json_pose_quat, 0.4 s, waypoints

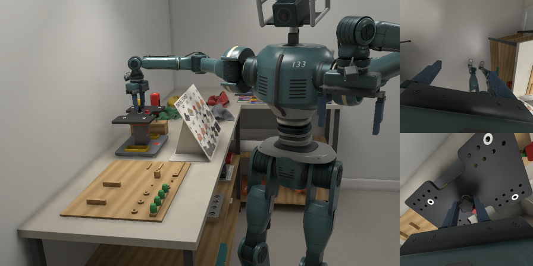R 73 -745 210, 0 1 -100, -100 -3 0, 35. L 476 326 392, 0 0 -100, 0 -100 0, 110. Base. Camera 1353 554 673, -76 -56 -32, -58 81 -4
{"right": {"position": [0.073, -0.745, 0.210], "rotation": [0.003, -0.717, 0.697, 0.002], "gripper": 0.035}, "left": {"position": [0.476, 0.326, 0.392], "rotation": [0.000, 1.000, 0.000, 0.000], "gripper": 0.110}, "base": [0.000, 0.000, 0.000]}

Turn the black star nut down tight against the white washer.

{"right": {"position": [0.073, -0.746, 0.209], "rotation": [0.001, -0.353, 0.936, 0.006], "gripper": 0.020}, "left": {"position": [0.476, 0.325, 0.392]}}
